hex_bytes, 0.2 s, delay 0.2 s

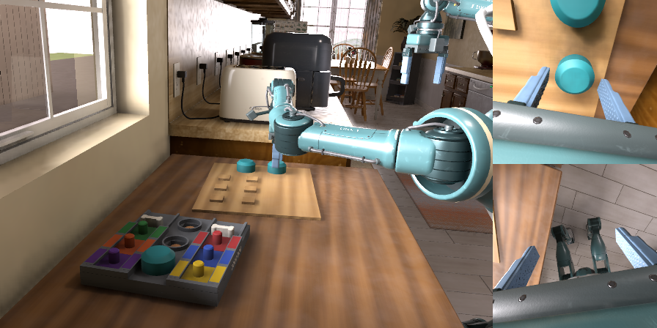R 498 118 1241, 0 100 0, 92 0 39, 110. L 108 371 1242, 0 100 0, 20 0 98, 70. Base. Camera 416, 1 30 95, 100 -4 0

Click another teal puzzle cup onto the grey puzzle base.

8008008008008008000008067FD8108008008005DE800800800
